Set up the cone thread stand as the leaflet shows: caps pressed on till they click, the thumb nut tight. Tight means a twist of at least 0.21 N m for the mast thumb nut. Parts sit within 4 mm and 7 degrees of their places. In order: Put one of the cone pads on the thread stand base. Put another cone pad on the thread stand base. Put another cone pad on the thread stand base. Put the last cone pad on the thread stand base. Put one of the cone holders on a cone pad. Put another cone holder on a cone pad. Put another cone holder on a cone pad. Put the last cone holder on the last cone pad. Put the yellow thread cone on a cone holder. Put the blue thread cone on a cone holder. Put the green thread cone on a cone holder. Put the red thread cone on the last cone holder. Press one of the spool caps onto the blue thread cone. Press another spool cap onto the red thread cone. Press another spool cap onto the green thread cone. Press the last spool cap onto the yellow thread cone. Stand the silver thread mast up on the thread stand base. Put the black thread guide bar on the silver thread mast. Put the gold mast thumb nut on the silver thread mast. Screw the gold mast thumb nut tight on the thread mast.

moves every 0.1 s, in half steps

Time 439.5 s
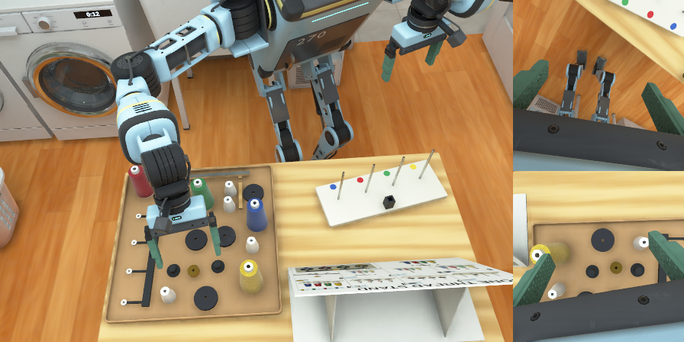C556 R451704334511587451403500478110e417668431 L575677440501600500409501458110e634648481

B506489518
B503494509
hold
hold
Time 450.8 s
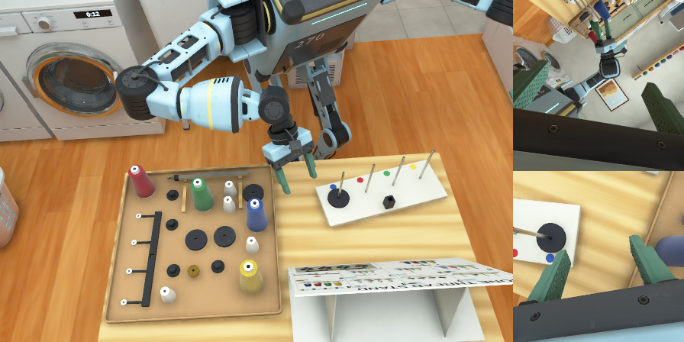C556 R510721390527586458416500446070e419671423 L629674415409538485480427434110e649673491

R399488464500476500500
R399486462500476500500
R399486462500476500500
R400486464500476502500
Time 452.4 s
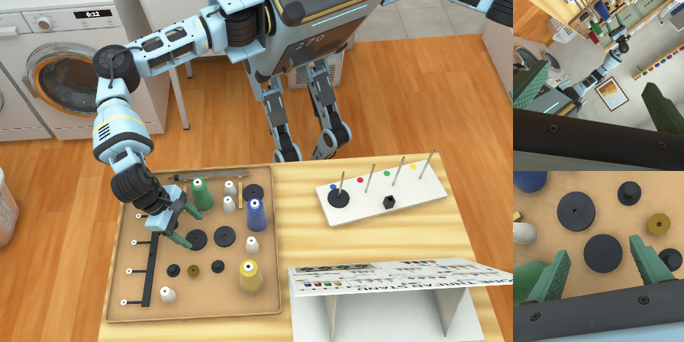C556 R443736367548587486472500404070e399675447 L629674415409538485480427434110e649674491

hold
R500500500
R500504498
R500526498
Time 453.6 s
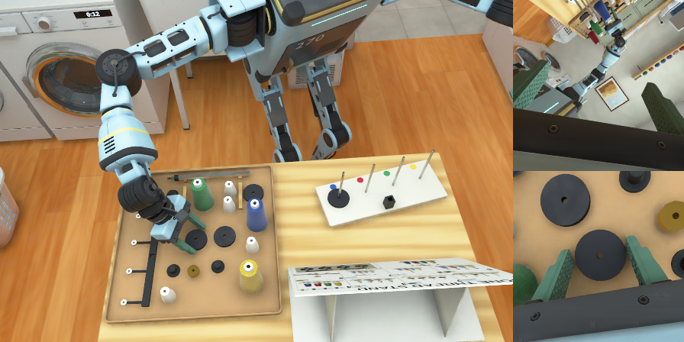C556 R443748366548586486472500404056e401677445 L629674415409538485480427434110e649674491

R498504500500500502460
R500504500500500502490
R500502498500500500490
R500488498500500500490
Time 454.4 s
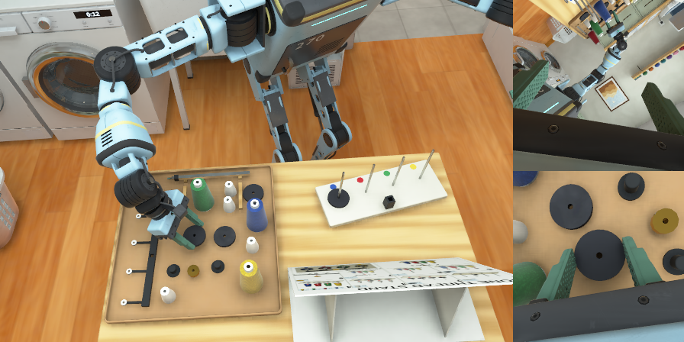C556 R443742366548587486472500404055e400676446 L629674415409538485480427434110e649674491

hold
hold
hold
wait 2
R502472500500506500500
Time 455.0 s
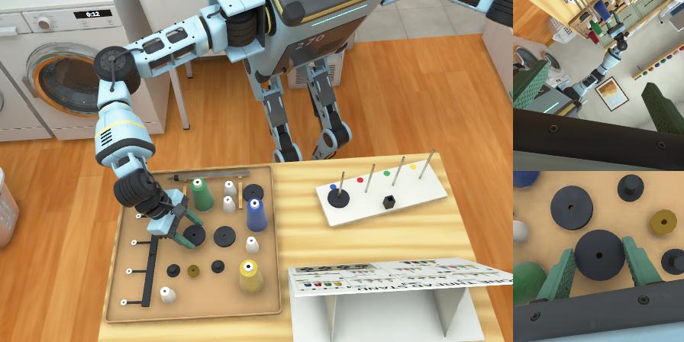C556 R443741366548587486472500404055e400676446 L629674415409538485480427434110e649674491

R506442502500514500500
R515418507500520500500
R529412516500524500500
R548422528500528500500
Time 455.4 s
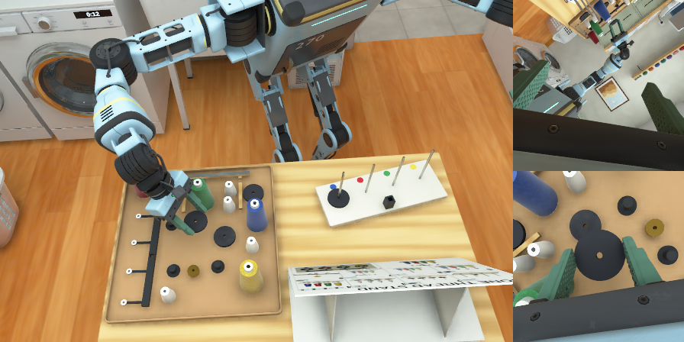C556 R447724369545587478457500410055e397674452 L629674415409538485480427434110e649674491

R565438539500528500500
R577458546500526500500e493502515
R582476551500524498500e495504508
R586486553500522498500e500502498
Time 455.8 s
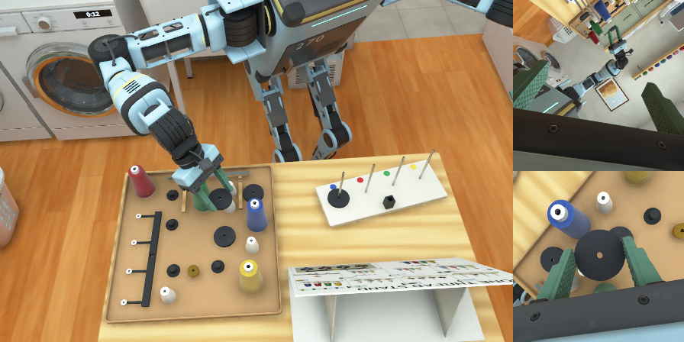C556 R464716379540587470440499420055e395674456 L629674415409538485480427434110e649674491

R588490555500522500500e505498486
R588494553502522500500e512500471
R588494549500522498500
R591492545500522498500
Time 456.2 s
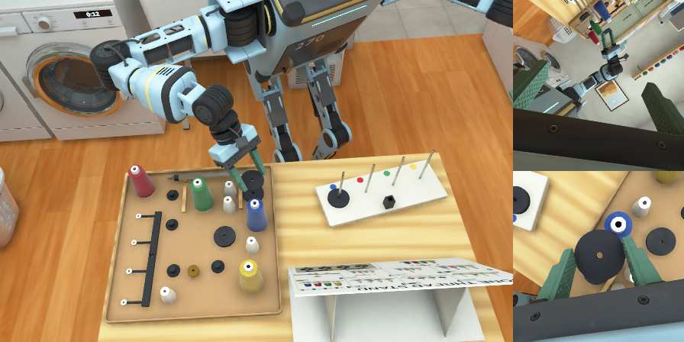C556 R481714389535587464430499429055e398674450 L629674415409538485480427434110e649674491

R591492541500522500500
R593492537502522500500
R596494534500522500500e574492403
R596494530500522500500
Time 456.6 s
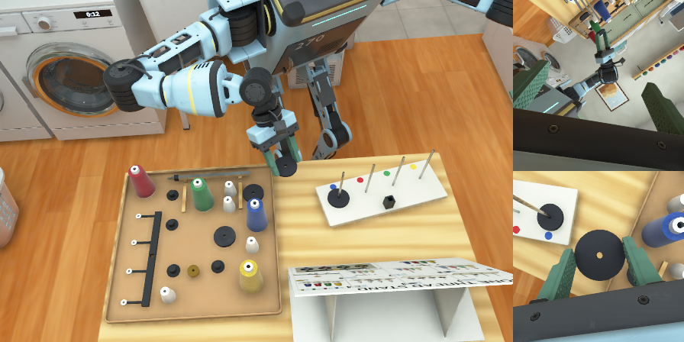C556 R504713398528587459418499443055e410673432 L629674415409538485480427434110e649674491

R596492526500522500500
R599492522500522500500
R599492516498522500500
R601492516498522500500e635486436
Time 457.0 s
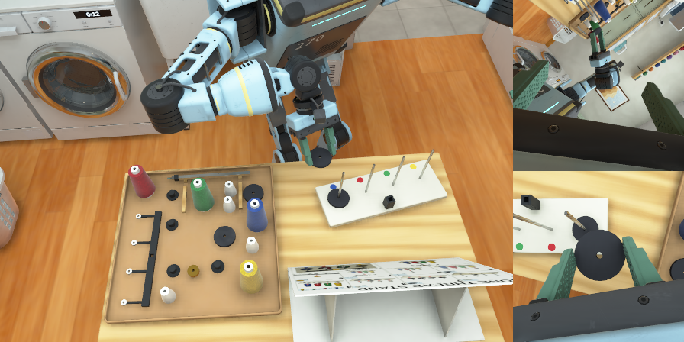C556 R526711402521587455410499457055e436671412 L629674415409538485480427434110e649674491

R601494516500520498500e634480454
R601494516500520498500
R595494515498520500500
R581492512498518500500
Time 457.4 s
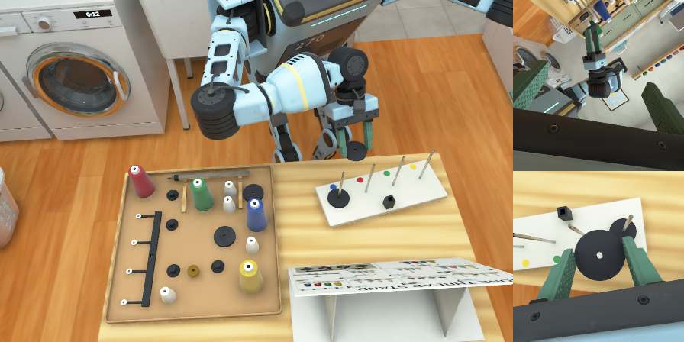C556 R547710406514587452404500472055e465668405 L629674415409538485480427434110e649674491

R561494511500514500500
R532498506
hold
hold
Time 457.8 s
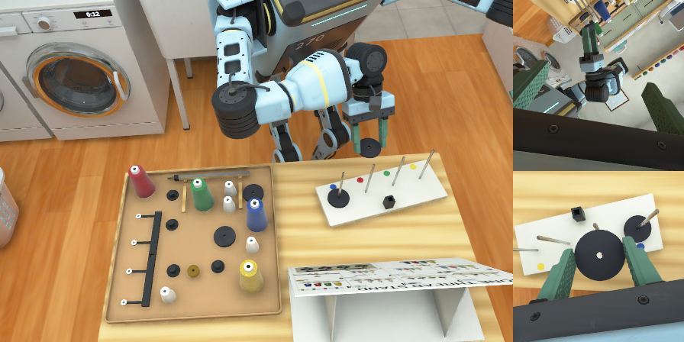C556 R553709407512587452403500476055e476668404 L629674415409538485480427434110e649674491

hold
R506500474500500498500
R512502453
R512510453502500498500
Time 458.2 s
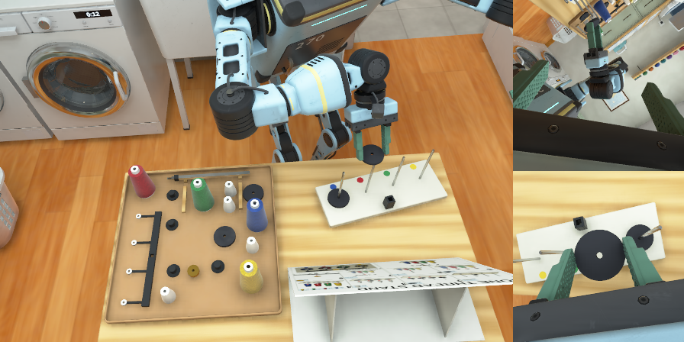C556 R554710400512587452403501476055e475668404 L629674415409538485480427434110e649674491

R509518465
R503524482500500498500
R500528496
R500544500e500516500
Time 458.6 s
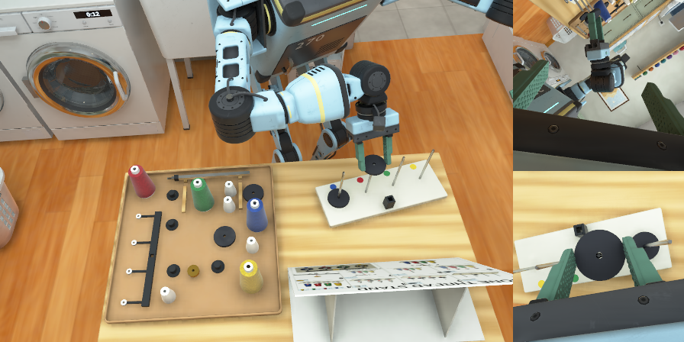C556 R555715397514587452403502476055e474671404 L629674415409538485480427434110e649674491

R498568498e500526500
R498584498
R498596498
R498592498
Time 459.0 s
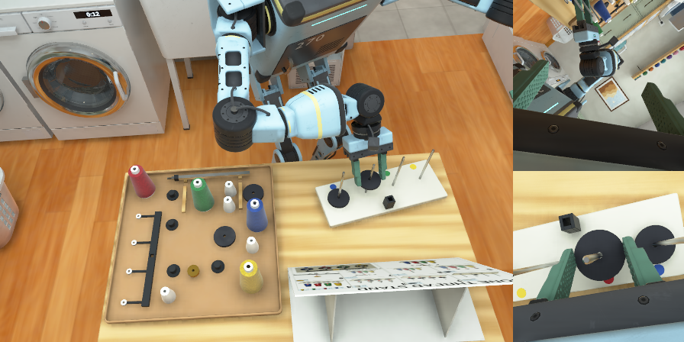C556 R555734397514587453403502476055e473680404 L629674415409538485480427434110e649674491

R498582498
R498560498
R500540498
R500522498
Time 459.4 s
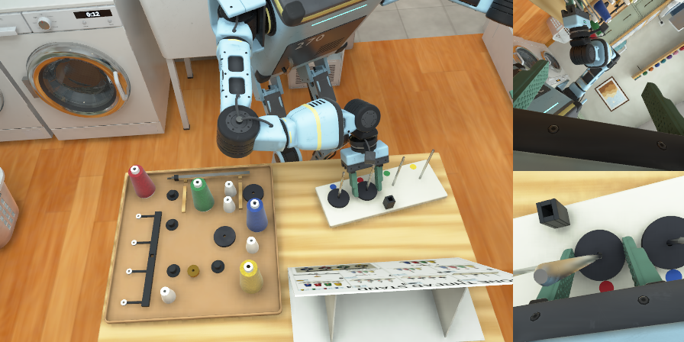C556 R555745397513587452403502476055e474687405 L629674415409538485480427434110e649674491

Re502494498
hold
hold
R498500498500500500514
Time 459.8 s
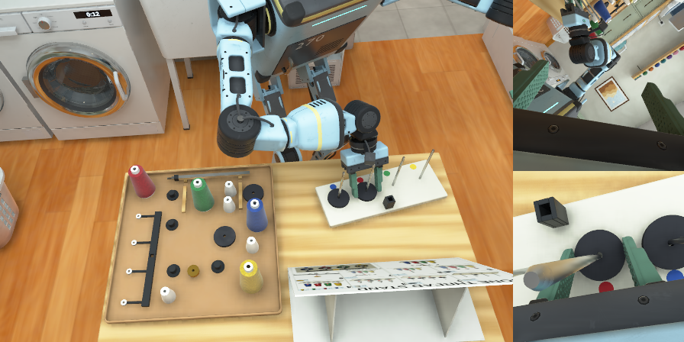C556 R555746397513587452403502476056e475686405 L629674415409538485480427434110e649674491

R498500498500500500513
hold
hold
R502496504
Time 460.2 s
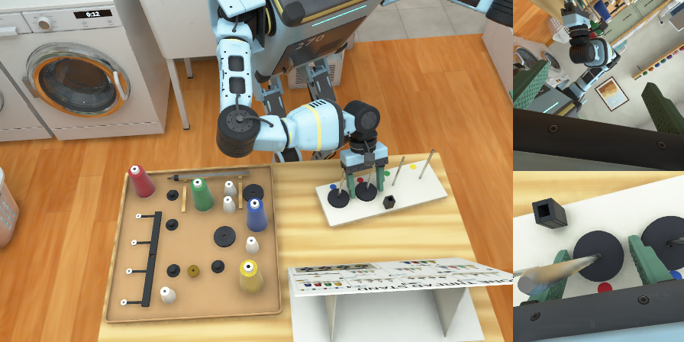C556 R555746397513587452403502477068e474686405 L629674415409538485480427434110e649674491

R496480520500498500500
R493456534500496500500
R494428530500488500500
R496406520500478502500
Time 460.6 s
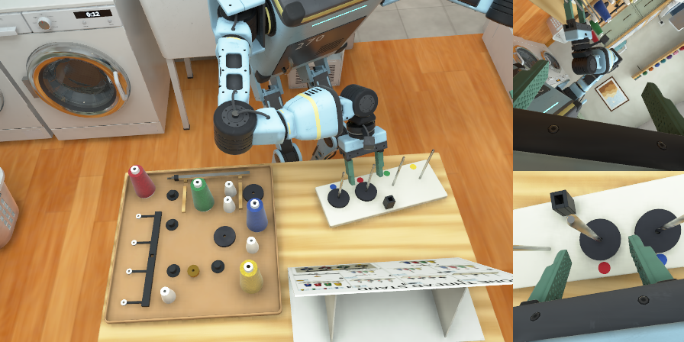C556 R554734402516587453405502470068e473682404 L629674415409538485480427434110e649674491

R497396508498470502500
R496400502498468502505e464442499
R483414493500466502500e448450504
R465432485500464502500e429464510
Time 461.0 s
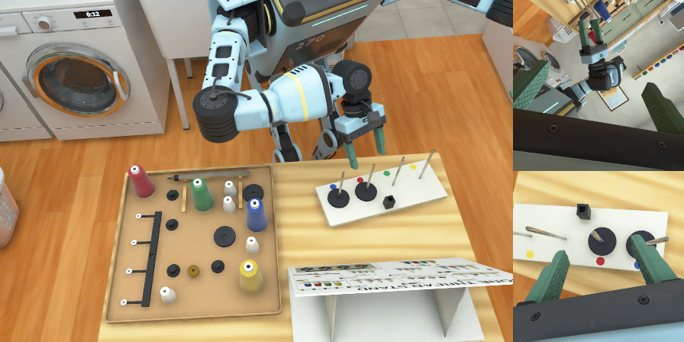C556 R551713402527586457415500447073e465671405 L629674415409538485481427434110e649674491

R440460475502464500497
R422484468502466500500
R410504467502466500500
R408508465500468500500
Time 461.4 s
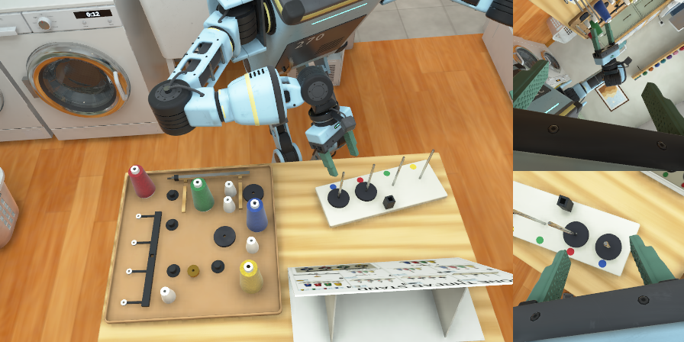C556 R534710395537587466432500427070e441670410 L629674415409538485481427434110e649673491

R406514465500468500500
R407516463500468500500
R407516463500468500500
R406516465500468502500
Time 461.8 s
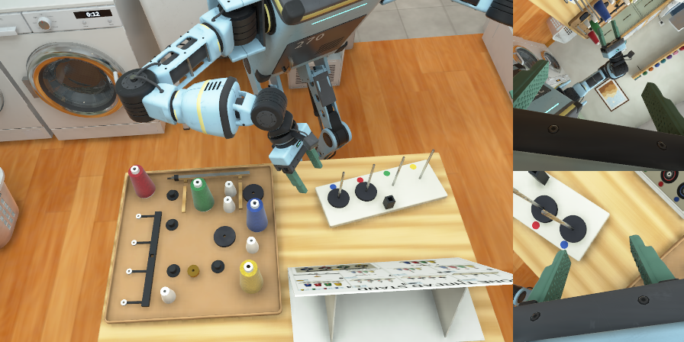C556 R516713389543586474448500414070e419673423 L629674415409538485481427434110e649673491

R404514464500468502500
R403514462502468500500
R404516464502468500500
R404516464500468500500
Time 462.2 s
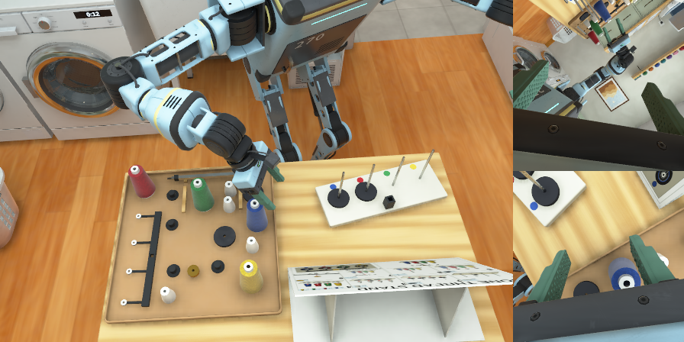C556 R492717380548587487473500404070e408674435 L629674415409538485481427434110e649673491

R404514464500468500500
R405516462500468502500
R406520465500466502500
R410530467500466500500
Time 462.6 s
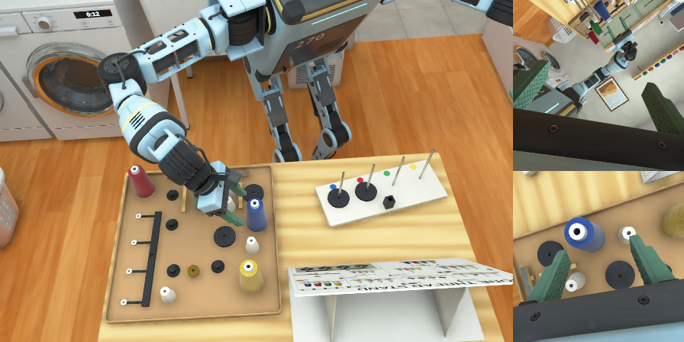C556 R472720372550587499497500400070e405674439 L629674415409538485481427434110e649673491

R426546474500464500500
R443564484500464502500
R469568492500470502500
R486560497500478500500
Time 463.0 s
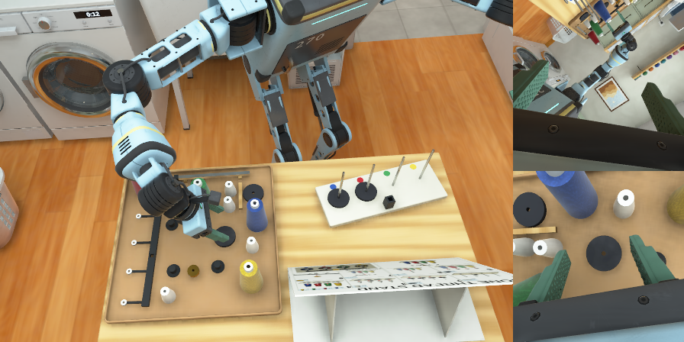C556 R461733369549586511521501402070e408677435 L629674415409538485480427434110e649673491

R496534500498488500500
hold
hold
hold
hold
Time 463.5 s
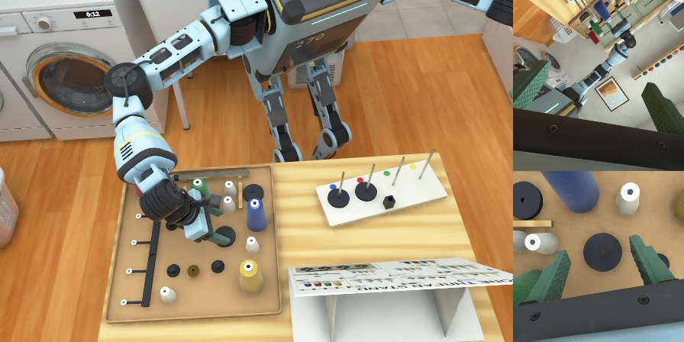C556 R461736369549587512524500403070e409678434 L629674415409538485480427434110e649673491

R504526500
R506552500
R504560500
R500550500
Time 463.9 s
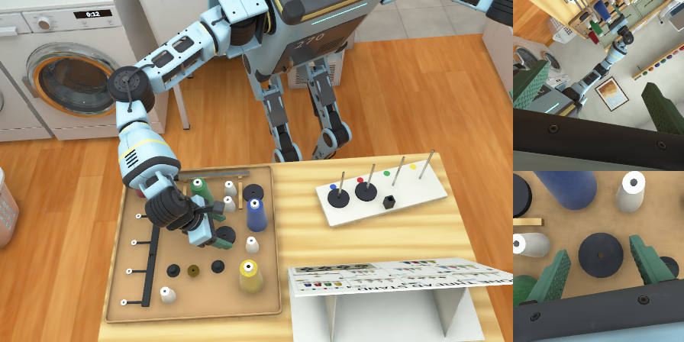C556 R462745369549587512524500403070e410680433 L629674415409538485480427434110e649673491

R498530500
hold
R500502500500500502460
R500502500500500502460
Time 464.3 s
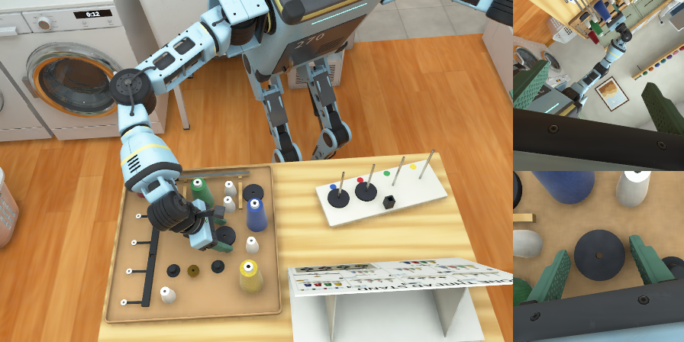C556 R462748369548587512524500403063e410681432 L629674415409538485480427434110e649673491

R500502500500500500460
R500502502500500500490
R500500500500500500490
R500486500500500500490
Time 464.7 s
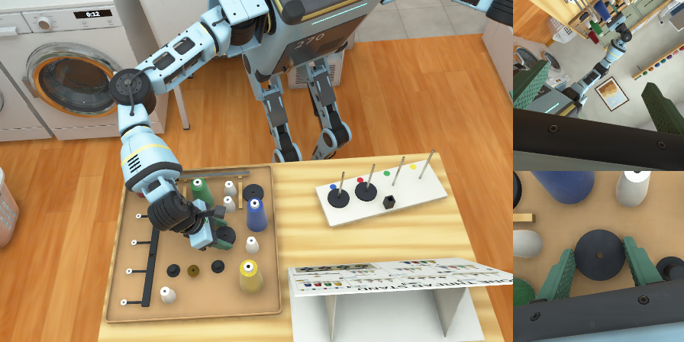C556 R462748369548587512524500403056e410681432 L629674415409538485480427434110e649673491

R500472500
R500464500
R502468500
R500480500
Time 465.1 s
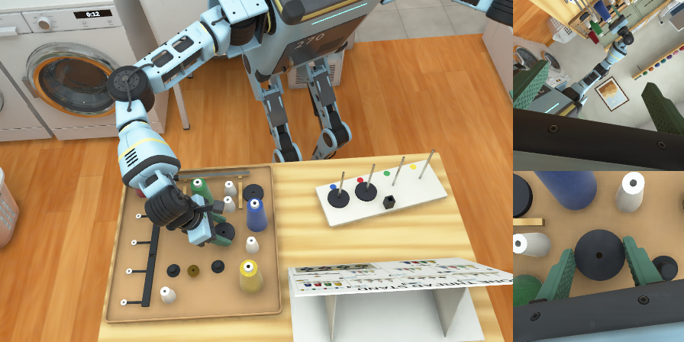C556 R462742369548587511524500403056e409680433 L629674415409538485480427434110e649673491

hold
hold
hold
R504470500500510500500
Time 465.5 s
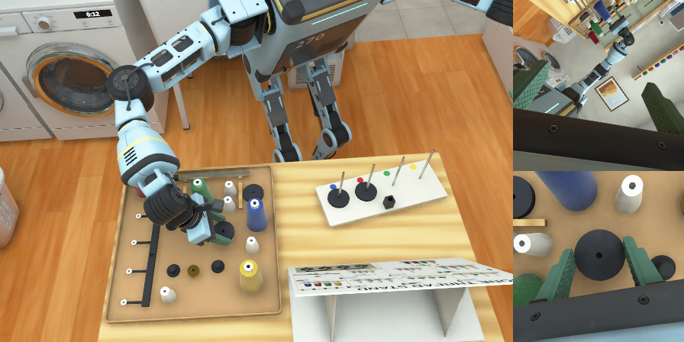C556 R462741369548587512524500403056e409680433 L629674415409538485480427434110e649673491

R508440501500520500500
R516422505500528500500
R527418514500534500500
R542428523500536500500
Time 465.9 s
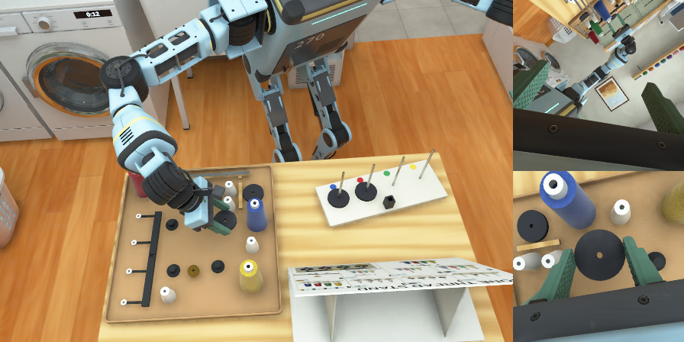C556 R465726370549587502504500400056e405676438 L629674415409538485480427434110e649673491

R556442532500536498500
R569460544500536498500
R578474552500536500500
R586484555500534500500
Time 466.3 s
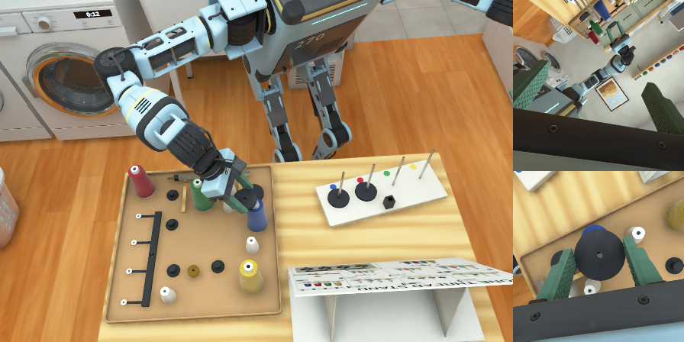C556 R479716379548587488477499403056e402673443 L629674415409538485480427434110e649673491

R586490555500532498500
R588492555500534498500
R590492553500534498500
R592492551502534500500e547506439
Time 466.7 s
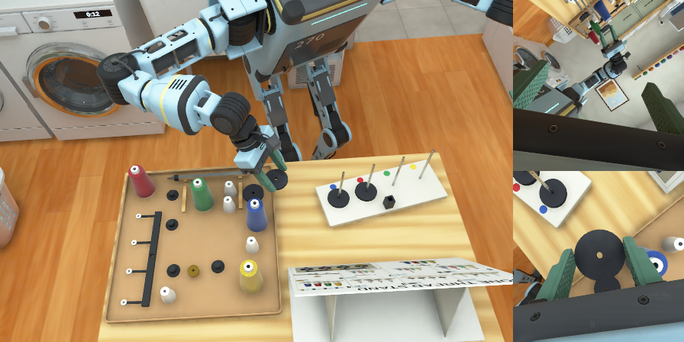C556 R499715391544587476454499411056e406675437 L629674415409538485480427434110e649673491

R593492545500534500500e562504429
R593492539500534500500
R595494538500534498500
R600492534500534498500
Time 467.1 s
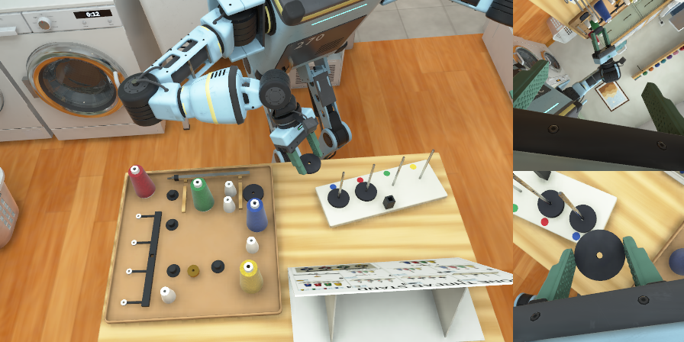C556 R519713400537587466433500426056e423676420 L629674415409538485480427434110e649674491

R600492530500534500500
R600492524500534500500e649496437
R601494520498532500500e648492453
R601494520498532500500e647492467
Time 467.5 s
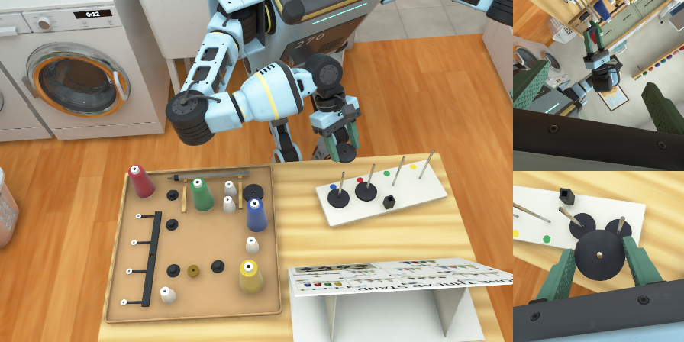C556 R541711405528587458417500445056e454676406 L629673415409538485480427435110e649673491

R603494520500534500500e648492481
R603492520498534500500e645484497
R597492520498532500500e634468510
R581494516498526498500e603458516
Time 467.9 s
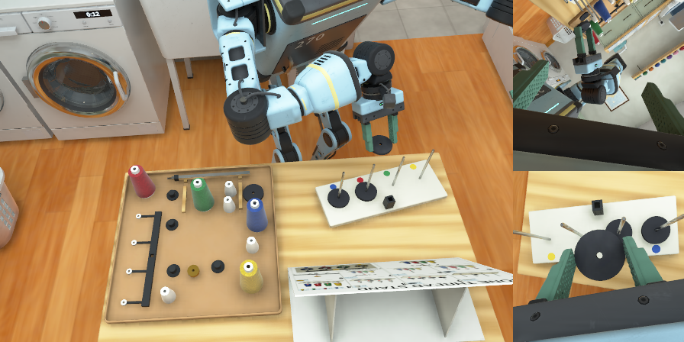C556 R563710410516587453405499467056e485672405 L629674415409538485480427434110e649673491

R561494513500518498500e573456518
R534498507500510498500e537472511
hold
R500500500500500500500
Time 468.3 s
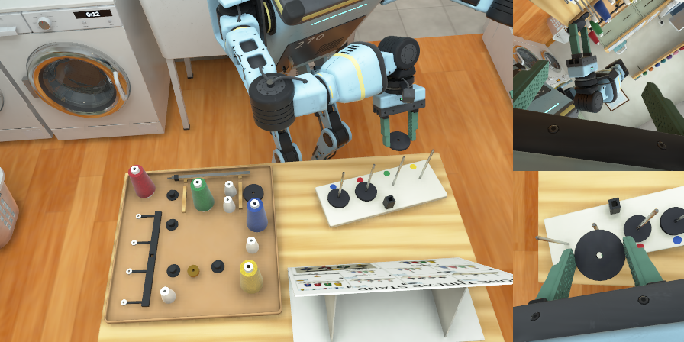C556 R572710412512587451403500476056e495666408 L629674415409538485480427434110e649674491

hold
R500500496
R506500474
R512502455502500498500
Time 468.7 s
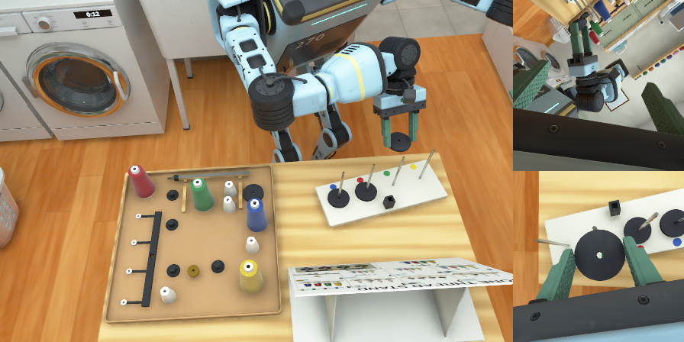C556 R572710409512587451403500476056e495666408 L629674415409538485480427434110e649673491

R512510455
R509516467502500498500
R505520482
R502526494
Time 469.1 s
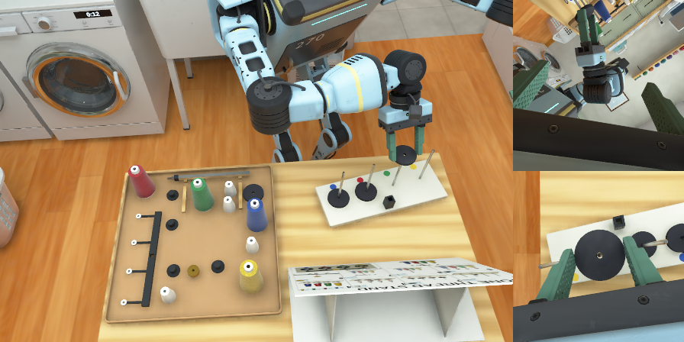C556 R574713402513587453403501476056e494668407 L629674415409538485480427434110e649673491

R500546500
R498568500
R500584498
R500594498e500544502
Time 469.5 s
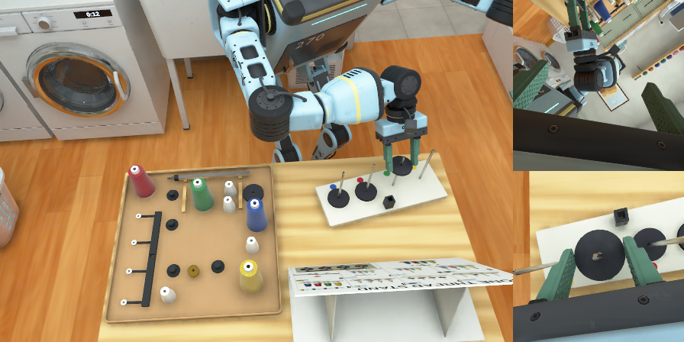C556 R574726402513587453403501476056e494676407 L629674415409538485480427434110e649673491

R498592500
R498578498
R500562498
R500540500
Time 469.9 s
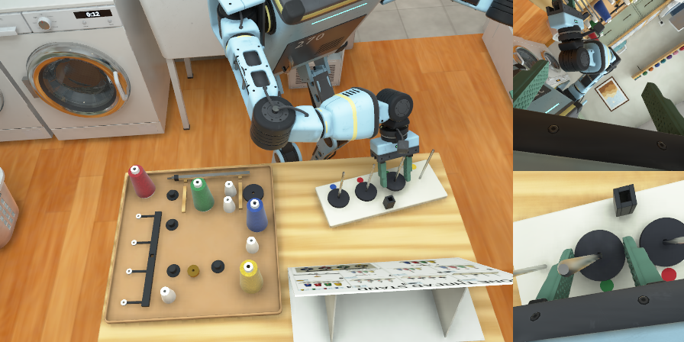C556 R574743402512587453403501477056e494684408 L629674415409538485481427434110e649673491

R498520500
R500506500
hold
hold
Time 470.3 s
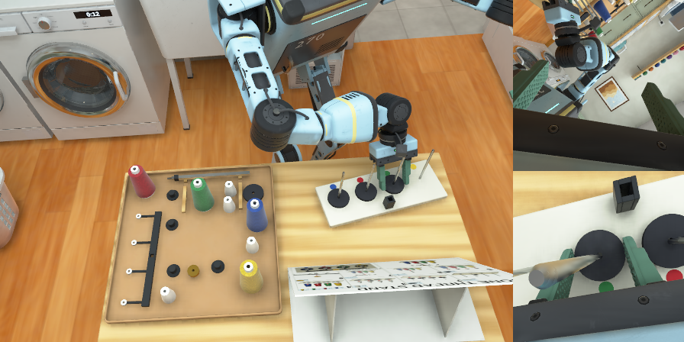C556 R574746402512587453403501477056e494686408 L629674415409538485480427434110e649673491

R500500500500498500514
R500500500500498500512
R500500500500500500500
hold
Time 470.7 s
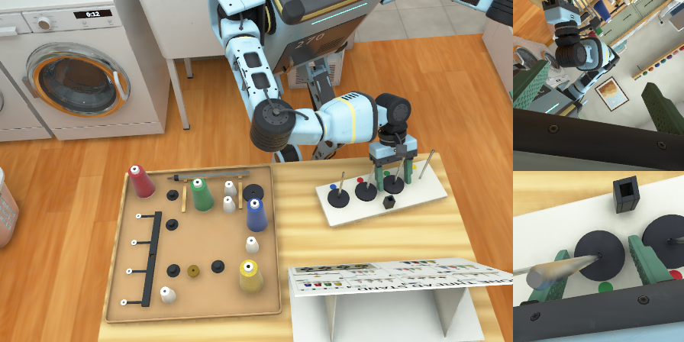C556 R574746402513587453403501476068e494686408 L629674415409538485480427434110e649673491

R500496502
R494476520
R491452535
R494424530e498456494
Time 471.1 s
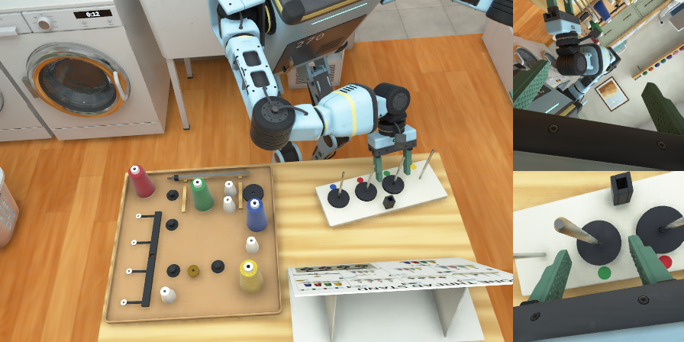C556 R573739407513587453403501476068e494684408 L629674415409538485480427434110e649673491

R495402518
R494390506498500502500
R484394499498496502505
R456414495500488502500
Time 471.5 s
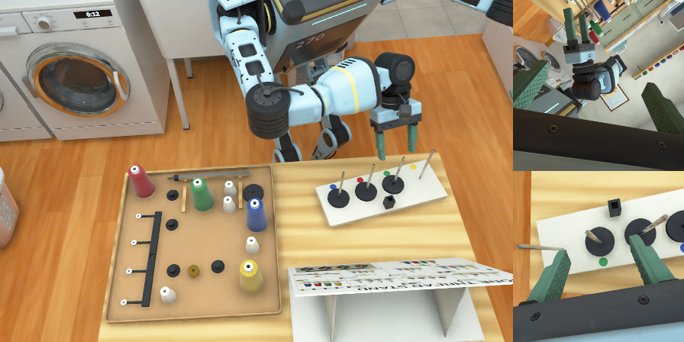C556 R570716408514587452404501473073e492672407 L629674415409538485481427434110e649673491

R426442492502478504500
R407480489504472504497
R399506488504470502500e370502496
R396524490504468502500
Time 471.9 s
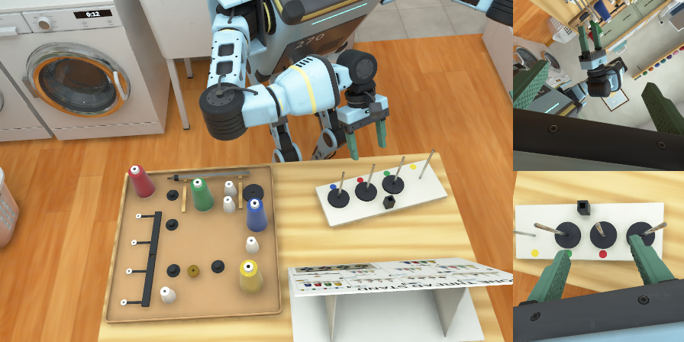C556 R550712406522587457411499454070e469669404 L629674415409538485480427434110e649673491

R396526492504468502500
R394526492504468502500
R394526492502468502500
R396526492502468502500
